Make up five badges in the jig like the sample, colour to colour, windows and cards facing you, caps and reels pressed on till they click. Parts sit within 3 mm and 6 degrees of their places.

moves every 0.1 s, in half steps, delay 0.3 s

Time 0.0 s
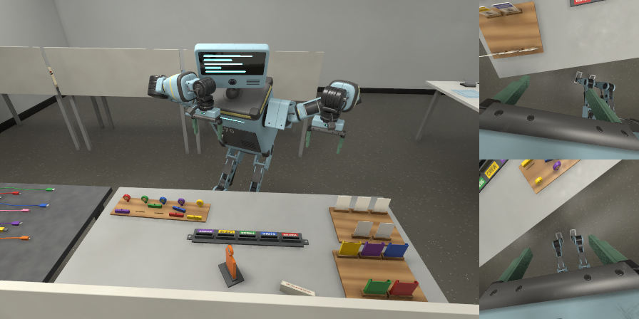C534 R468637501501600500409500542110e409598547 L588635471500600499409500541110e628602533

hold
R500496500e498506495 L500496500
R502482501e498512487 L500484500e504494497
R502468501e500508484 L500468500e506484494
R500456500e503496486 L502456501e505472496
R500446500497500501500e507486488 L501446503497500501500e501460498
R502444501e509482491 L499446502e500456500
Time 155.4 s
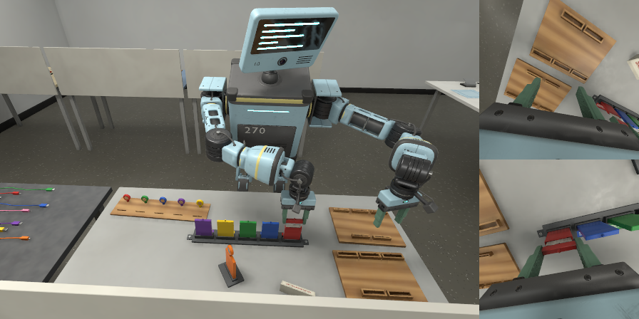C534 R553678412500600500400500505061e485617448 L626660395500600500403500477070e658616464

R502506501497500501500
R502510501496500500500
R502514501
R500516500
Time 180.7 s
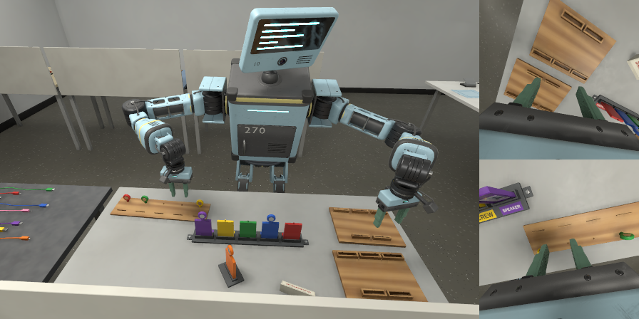C534 R440678449500600500400500508041e392612507 L626660395500600500403500477070e658616464

R407520535
R416518531
R425518527
R440518522
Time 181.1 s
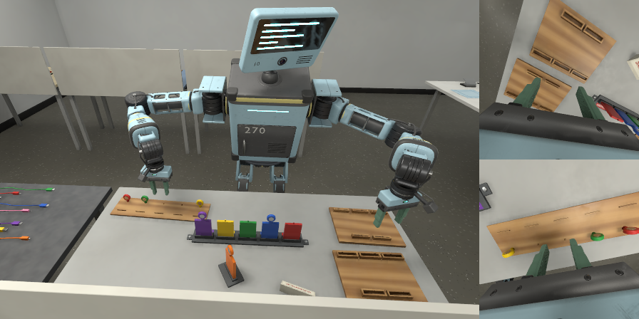C534 R418683457500600500400500509041e389610526 L626660395500600500403500477070e658616464

R455518516499502502500
R471518511
R483516506
R492512502
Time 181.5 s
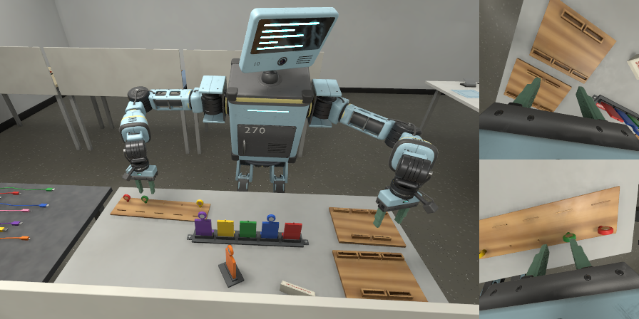C534 R401687463500600500400500509041e389608535 L626660395500600500403500477070e658616464

R497508501
R500504500
hold
hold
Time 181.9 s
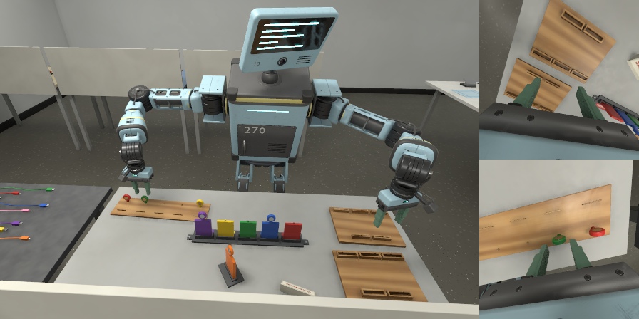C534 R397690465500600500401500510041e389608537 L626660395500600500403500477070e658616464

R500514500
R501528498502500501500
R501536498
R500536500
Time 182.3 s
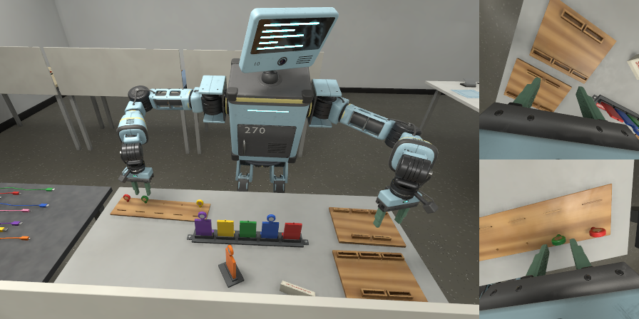C534 R397691465500600499400500510041e389608536 L626660395500600500403500477070e658616464

R502528501
R500516500
hold
hold
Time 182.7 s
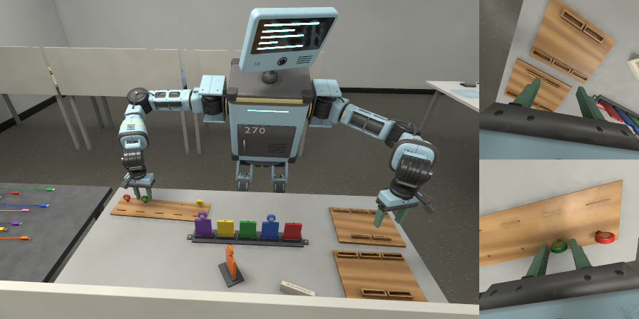C534 R397698465499600501400499510041e389609533 L626660395500600500403500477070e658616464

hold
R500500500500500500480
hold
hold
hold
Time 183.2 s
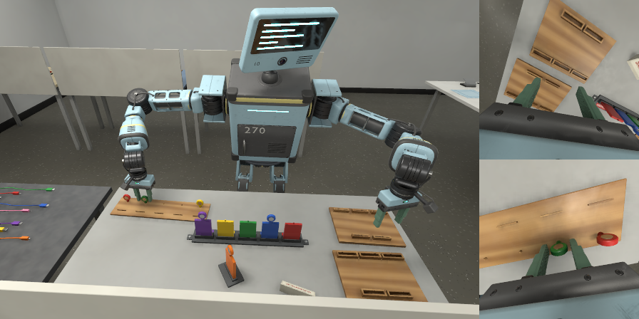C534 R397700465499600500400499510041e389610532 L626660395500600500403500477070e658616464

R502490501
R503472499
R518456492
R548450479
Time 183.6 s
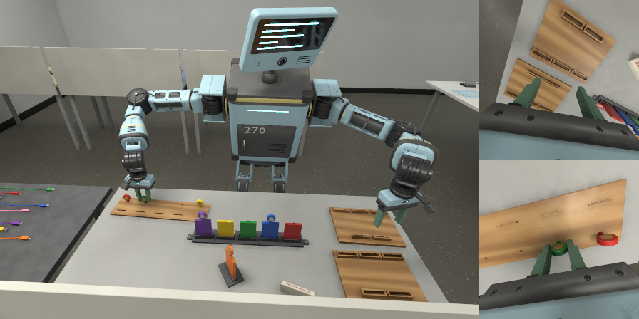C534 R397700465499600500400499510030e389610532 L626660395500600500403500477070e658616464

R576456467
R591468459
R599476457501498498500
R602480456
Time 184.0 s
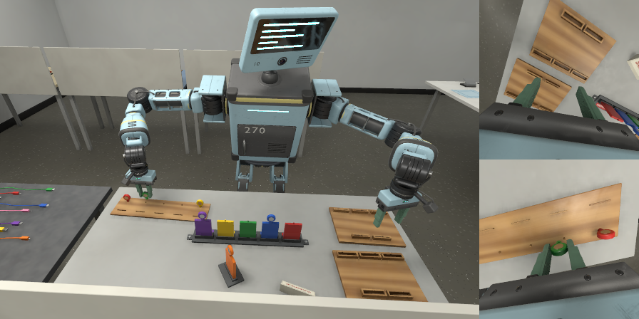C534 R402691463499600500401499510030e389609533 L626659395500600500403500477070e658616464

R602480456
R602480456500498500500e516512413
R600480455
R602480456
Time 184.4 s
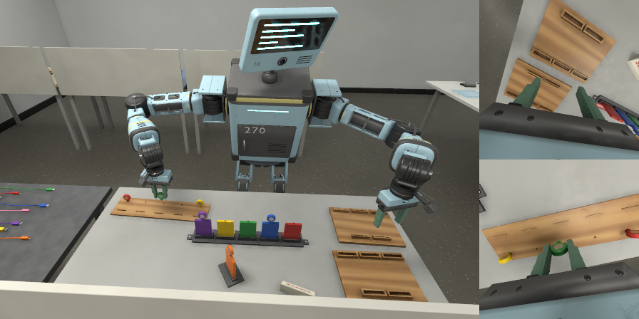C534 R422686454499600501400499509030e389612520 L626660395500600500403500477070e658616464

R601480458498498499500
R601482458
R600482455
R602482456
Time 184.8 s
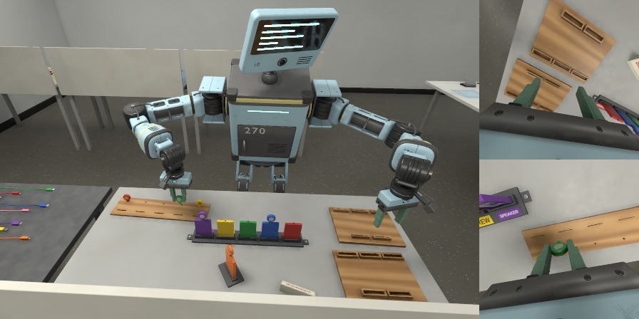C534 R445681444499600500400499508030e394615500 L626659395500600500403500477070e658616464

R602480456501498498500e568498414
R602480456e573494417
R599480457498498499500e578496425
R596484459e578498434
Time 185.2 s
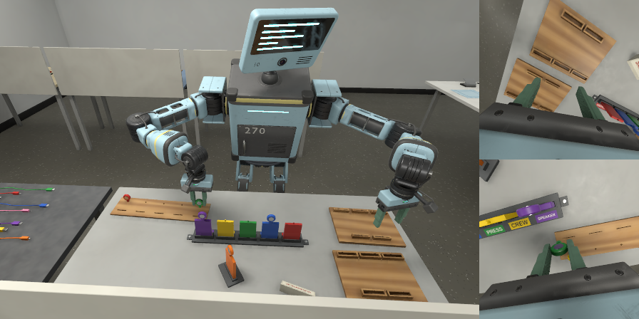C534 R466677434499600500400499508030e406618480 L626660395500600500403500477070e658616464

R591480459
R583486466500498500500
R572486469
R561490472
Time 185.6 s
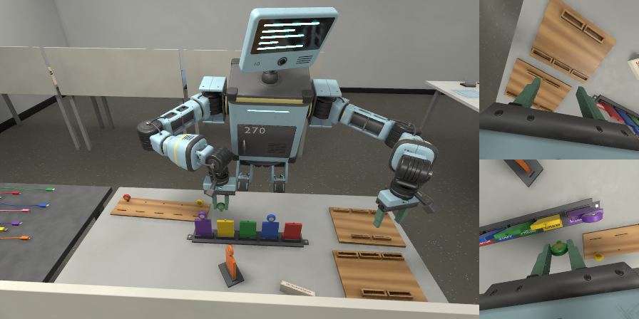C534 R488673424500600500400500506030e422617463 L626659395500600500403500477070e658616464

R548498479
R537502484
R525506489
R516508493
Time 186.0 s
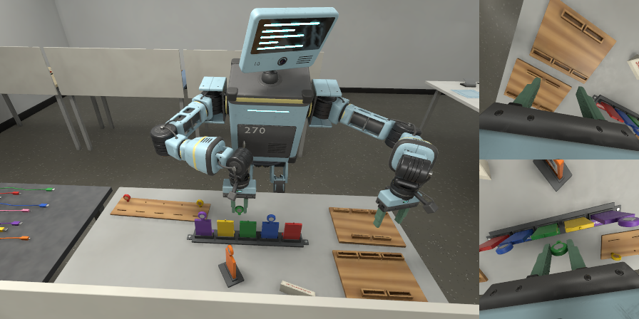C534 R504670417500600500400500505030e438616454 L626660395500600500403500477070e658616464

R506510497
R503508499
hold
hold
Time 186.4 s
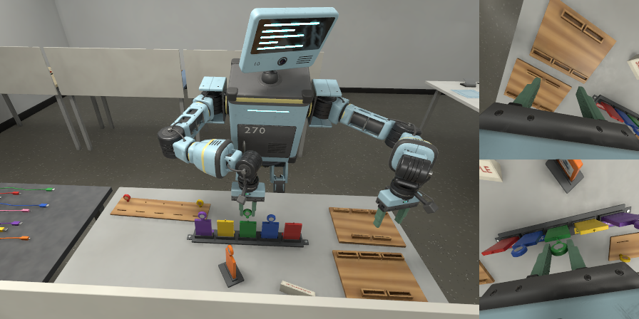C534 R510671415500600500400500505030e444617452 L626660395500600500403500477070e658616464

hold
R500506500
R503514499502500501500
R503518499
R501518498
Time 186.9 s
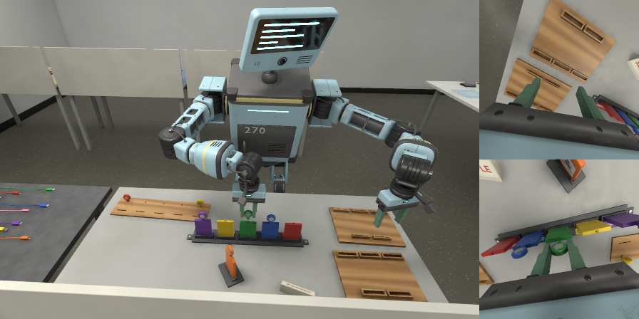C534 R511672414500600500400500505030e444618452 L626660395500600500403500477070e658616464

R500522500
R500526500
R502532501e502508501
R499538502
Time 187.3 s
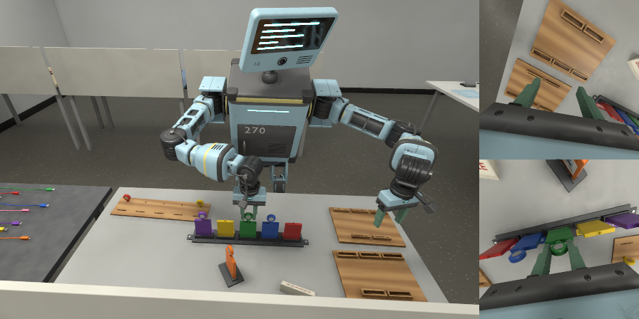C534 R511676414499600501400499505030e445619452 L626660395500600500403500477070e658616464

hold
R501534503
R501518503
R499504502
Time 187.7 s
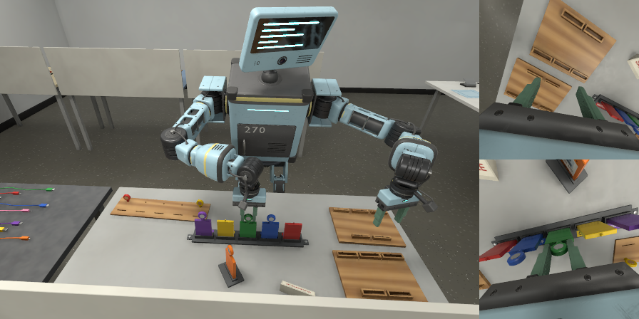C534 R511677414500600500400500506031e445619452 L626659395500600500403500477070e658616464

R499500502
hold
hold
hold
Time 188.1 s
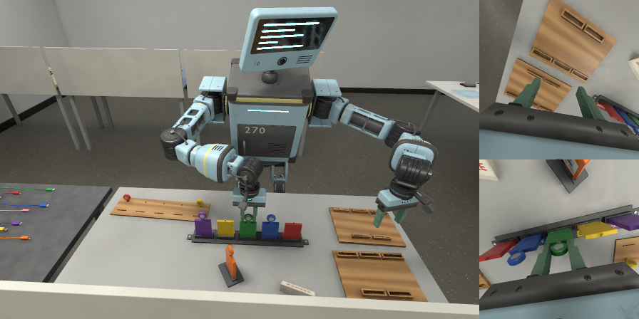C534 R511677414500600500400500505030e445619452 L626660395500600500403500477070e658616464

R499500502502500501511
hold
hold
hold
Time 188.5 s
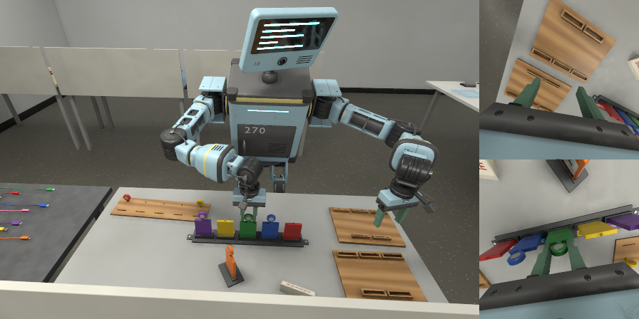C534 R511677414500600500400500505030e445619452 L626659395500600500403500477070e658616464

R500496500
R500480500
R500458500
R499440502
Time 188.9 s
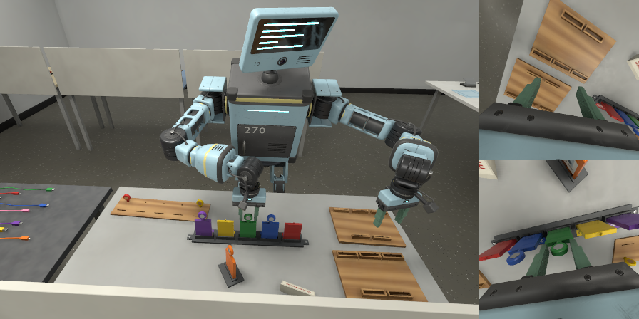C534 R511677414499600501400499505041e445619452 L626659395500600500403500477070e658616464

R492438507
R469462526500502500500
R445492545e434494528
R429520559e419506539
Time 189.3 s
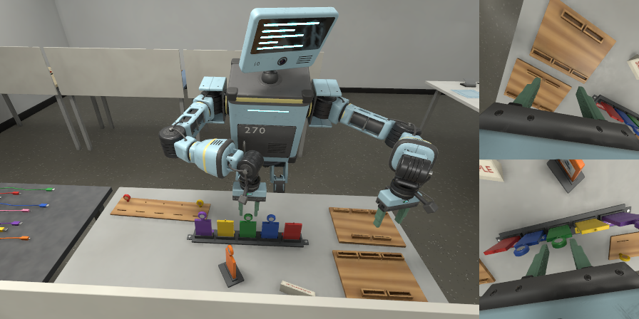C534 R511669414499600501400499505041e445615451 L626659395500600500403500477070e658616464

R421534564500502500500e413516550
R419544567e413522557
R422542566500502500500e417518564
R422544566e424516567
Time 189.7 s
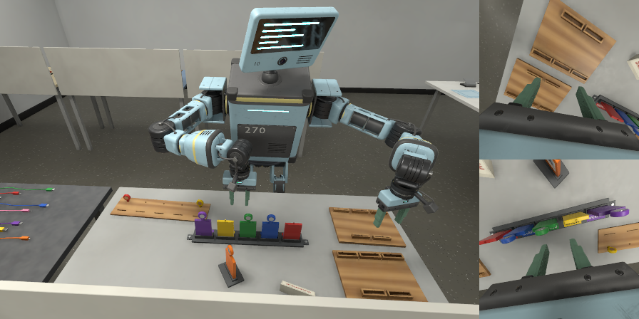C534 R501665423500600500400500506041e433614457 L626659395500600500403500477070e658616464

R422544566500502500500
R423542565
R428538560501502498500
R436536554
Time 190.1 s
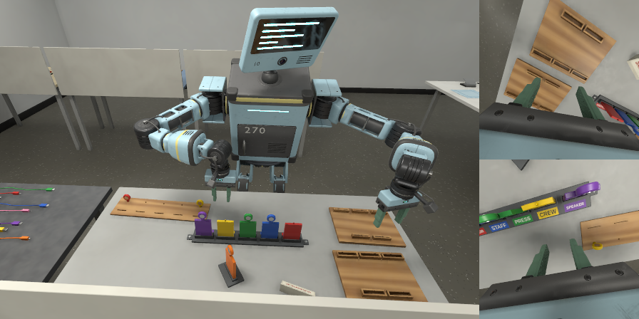C534 R484674438500600500400500508041e415618470 L626660395500600500403500477070e658616464

R444532547502502501500
R454530538
R466528529
R479524518
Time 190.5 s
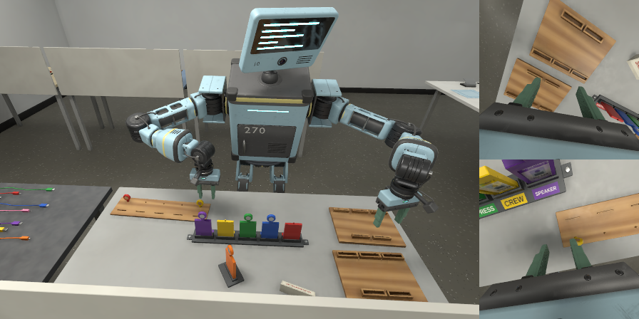C534 R468683451500600500400500509041e401620488 L626659395500600500403500477070e658616464

R488520509
R495514504
R497508501
hold
